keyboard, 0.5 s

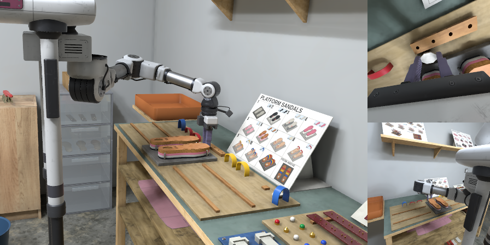R 122 471 1534, -1 100 -1, 21 -1 -98, 34. Base. Camera 508, 1 25 97, 100 -6 0

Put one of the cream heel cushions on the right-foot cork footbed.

> a32 r55 s32 e17 x5
